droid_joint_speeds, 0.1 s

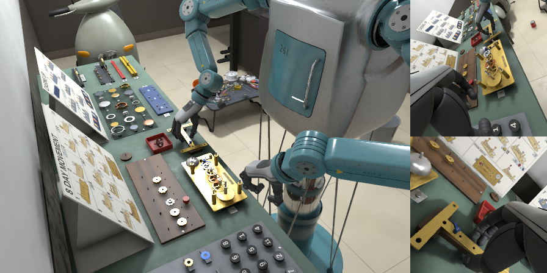R joints 62 58 -120 119 -6 -60 110, 350 -263 21, 5 0 -100, 100 -4 5, 24, tips 15 27 124, 24 66 125, 7 66 125. L joints 39 65 -60 121 76 -48 -23, 352 202 137, 0 0 -100, -37 93 0, 22, tips 17 -21 107, 17 -73 108, 6 -43 74. Torso joints 432. Base. Camera 692 640 717, -34 -73 -59, -89 45 -4

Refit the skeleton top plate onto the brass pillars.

[0.00, 0.00, 0.00, 0.00, 0.00, 0.00, 0.00, 0.81, -0.001, 0.048, 0.001, 0.000, -0.052, 0.000, 0.000, -0.044, -0.002, 0.00, 0.00, 0.00, 0.00, 0.00, 0.00, 0.00, 0.77, 0.000, 0.000, 0.000, 0.000, 0.000, 0.000, 0.000, 0.000, 0.000, 0.000, 0.000, 0.000, 0.00]
